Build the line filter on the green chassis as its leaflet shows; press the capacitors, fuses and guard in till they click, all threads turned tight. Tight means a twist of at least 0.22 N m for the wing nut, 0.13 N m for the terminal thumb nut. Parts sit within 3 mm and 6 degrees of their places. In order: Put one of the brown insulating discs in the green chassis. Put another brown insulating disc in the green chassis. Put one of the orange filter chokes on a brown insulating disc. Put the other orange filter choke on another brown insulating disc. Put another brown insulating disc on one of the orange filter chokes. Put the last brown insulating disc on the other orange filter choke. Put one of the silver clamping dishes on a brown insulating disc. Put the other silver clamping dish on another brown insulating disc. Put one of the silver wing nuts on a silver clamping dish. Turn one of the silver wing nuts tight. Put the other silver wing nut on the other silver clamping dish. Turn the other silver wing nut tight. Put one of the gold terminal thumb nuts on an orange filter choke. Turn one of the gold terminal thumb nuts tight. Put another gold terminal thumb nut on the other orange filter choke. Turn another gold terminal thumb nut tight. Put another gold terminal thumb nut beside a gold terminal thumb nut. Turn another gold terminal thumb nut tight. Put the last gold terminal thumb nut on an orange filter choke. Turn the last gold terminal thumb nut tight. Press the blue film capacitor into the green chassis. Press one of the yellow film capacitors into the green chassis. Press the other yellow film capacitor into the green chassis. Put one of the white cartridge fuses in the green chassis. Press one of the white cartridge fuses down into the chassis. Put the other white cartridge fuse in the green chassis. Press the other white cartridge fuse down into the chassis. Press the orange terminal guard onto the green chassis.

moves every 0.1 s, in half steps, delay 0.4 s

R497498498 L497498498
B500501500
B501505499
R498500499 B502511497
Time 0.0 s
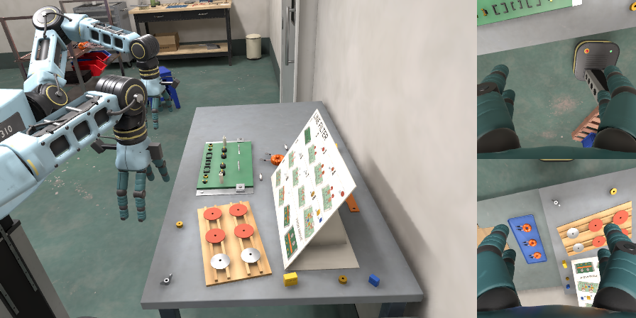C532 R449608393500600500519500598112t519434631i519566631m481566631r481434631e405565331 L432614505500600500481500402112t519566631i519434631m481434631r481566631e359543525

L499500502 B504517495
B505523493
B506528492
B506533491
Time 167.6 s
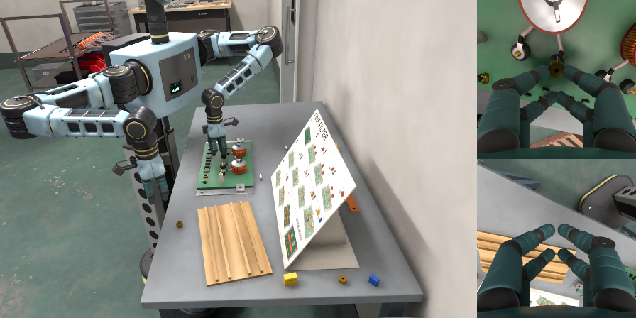C532 R440642435500600500458500591003t519491631i519509631m481509631r481490631e365582447 L475668536500600500523500403012t519514630i519486631m481495627r481505627e529575574

hold
L503498506498526499500
L503498511498552499500
L504498514498570499500
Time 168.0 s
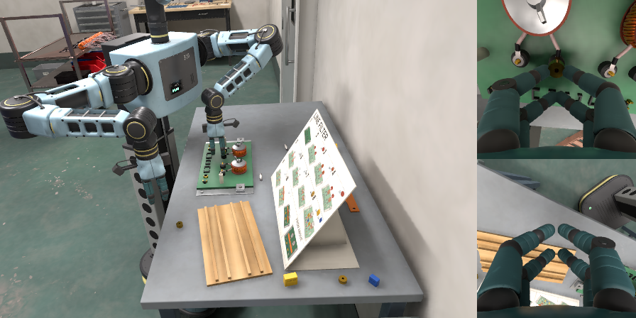C532 R440642435500600500458500591003t519491631i519509631m481509631r481490631e365582447 L475668537499600500511501401012t519514630i519486631m481495627r481505627e529575575

L504498514500572500500
L503498511500552500500t499474486i500540472m500527480r500473480
L501498505500530500500t499472484i500543468m500530476r500470476
hold
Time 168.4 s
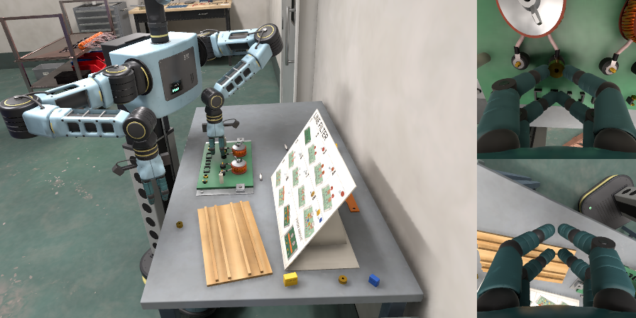C532 R440642435500600500458500591003t519491631i519509631m481509631r481490631e365582447 L475668538500600500494500400012t519514630i519486631m481495627r481505627e529573575

hold
hold
Lt499478489i500535478m500524483r500476483
Lt500492497i500513495m500509495r500491495
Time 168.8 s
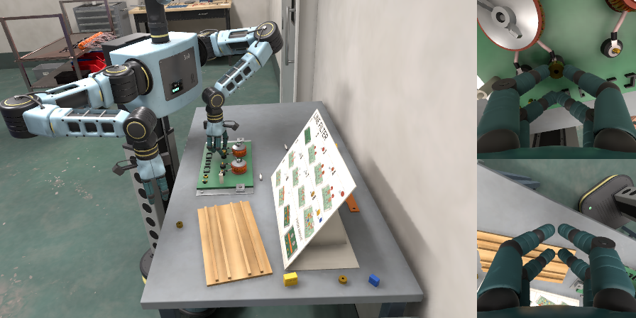C532 R440642435500600500458500591003t519491631i519509631m481509631r481490631e365582447 L475668539500600501467500406012t519514630i519486631m481495627r481505627e529572575

Lt500501500i500499500m500499500r500501500
Lt500503500i500497500m500497500r500503500
Lt500505500i500496500m500496500r500504500
hold
Lt500501500
Lm500493502r500506502
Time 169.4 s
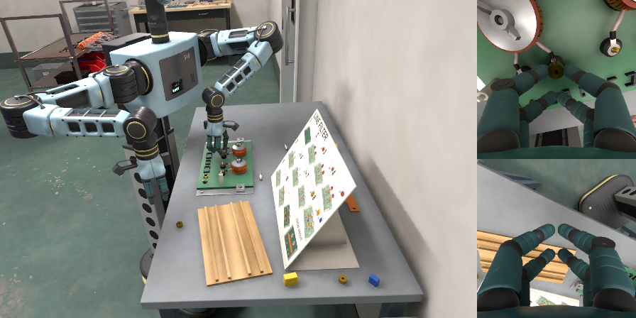C532 R440642435500600500458500591003t519491631i519509631m481509631r481490631e365582447 L475668539500600500466500406018t519516630i519482632m481493628r481507628e529572575

L500496504t499503501i500497500m500489503r500511503
L502476504m500489503r500511503
L511452502498494499500m500492502r500508502e502464524
L545432499500478500500t500502500e509450559
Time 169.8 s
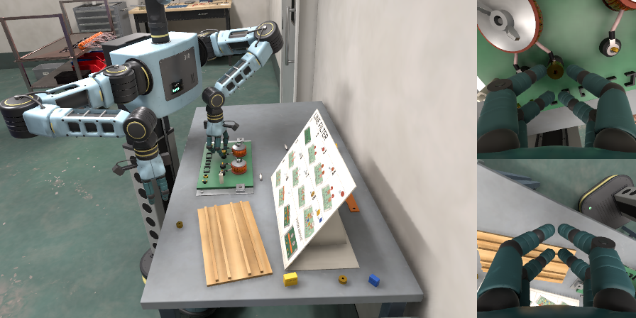C532 R440642435500600500458500591003t519491631i519509631m481509631r481490631e365582447 L475668539500600500465500406023t519519630i519480632m481489628r481511628e529572575

L587428498500458500500r500503500
L628446496500440500500m500498500
L651472496500428500500r500501500
L663494496501422498500
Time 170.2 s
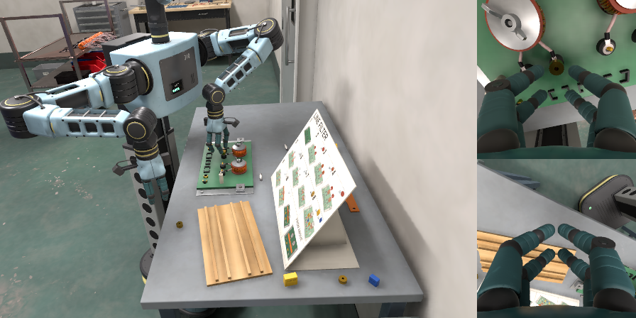C532 R440642435500600500458500591003t519491631i519509631m481509631r481490631e365582447 L478662539500600500469500405029t519522631i519477632m481479631r481521631e530567579

L666504493501420498500
L668506494501420498500e505512547
L668506494501422498500
L667506496501422498500
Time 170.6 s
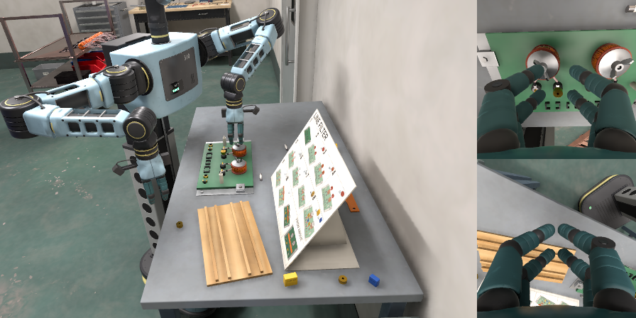C532 R440642435500600500458500591003t519491631i519509631m481509631r481490631e365583447 L501655537499600500507500400030t519523631i519477632m481477631r481523631e533564597

L667508496501420498500
L668508494499420497500
L668508494500420496500
L665510495500422496500
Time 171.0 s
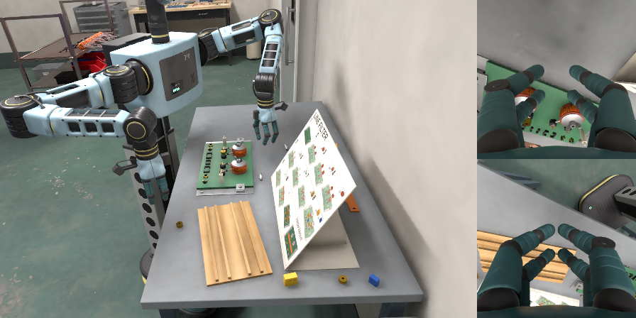C532 R440642435500600500458500591003t519491631i519509631m481509631r481490631e365582447 L529656536499600500551501414030t519523631i519477632m481477631r481523631e534567604

L657514497500426496500
L622526497499442497500
L583534498499460497500
L542530499499478497500
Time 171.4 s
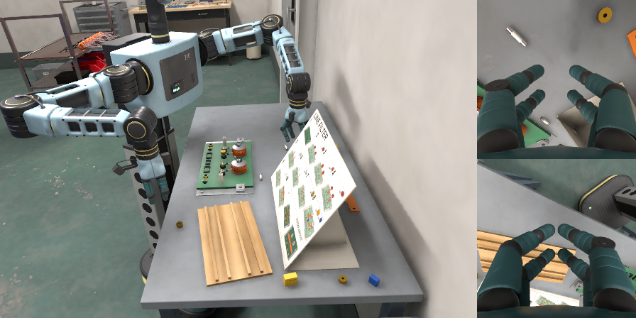C532 R440642435500600500458500591003t519491631i519509631m481509631r481490631e365582447 L558658534499600500584501446030t519523631i519477632m481477631r481523631e535572601

hold
hold
hold
hold
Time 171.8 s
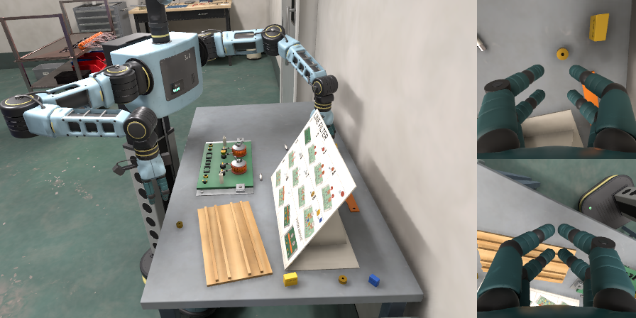C532 R440642435500600500458500591003t519491631i519509631m481509631r481490631e365582447 L575662533498600500596502471030t519523631i519477632m481477631r481523631e535580593

L501518503
L501536505
L501556505
L501562505
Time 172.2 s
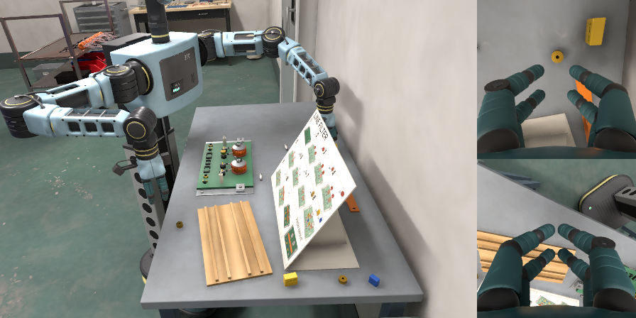C532 R440642435500600500458500591003t519491631i519509631m481509631r481490631e365582447 L575663533499600500596501473030t519523631i519477632m481477631r481523631e535580592

L501554503
L500538504
L499518502
hold
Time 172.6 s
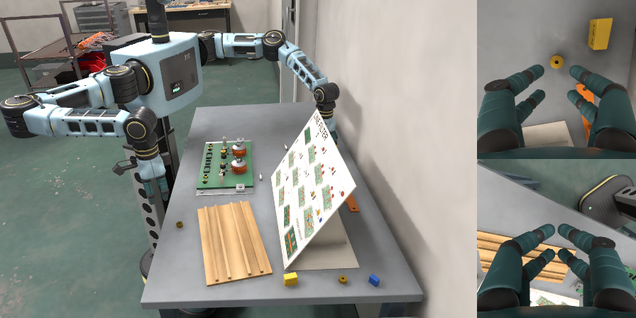C532 R440642435500600500458500591003t519491631i519509631m481509631r481490631e365582447 L576671534499600500596501473030t519523631i519477632m481477631r481523631e535585590

hold
Lt500494500i500506499m500505500r500495500
Lt500489500m500511500r500489500
Lt500493500i500506499
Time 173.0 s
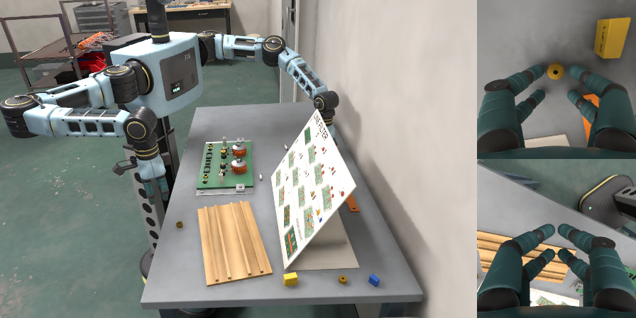C532 R440642435500600500458500591003t519491631i519509631m481509631r481490631e365582447 L576676534499600500596500473030t519523631i519477632m481477631r481523631e534588589

Lt500495500i500505500m500505500r500495500
Lt500498499i500503499m500501499r500499499
L498500503t500494498i500509497m500506497r500494497
Lt500490496i500515494m500512495r500488495
Lt500489495i500516493m500513494r500487494
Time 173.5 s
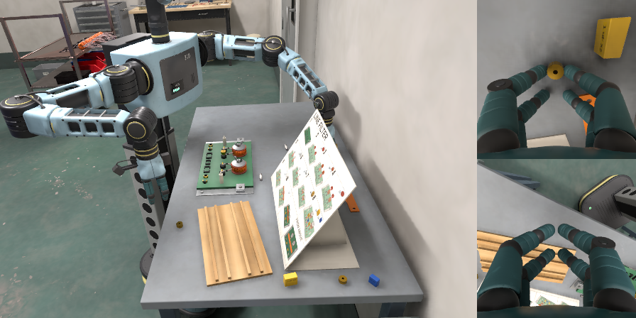C532 R440642435500600500458500591003t519491631i519509631m481509631r481490631e365582447 L576676534500600500596500473018t519515631i519482631m481486631r481514631e534588589

Lt500489496i500517494m500510496r500490496
hold
Lt500492497i500514495m500505498r500495498
Lt500495498i500509497m500500501r500500501
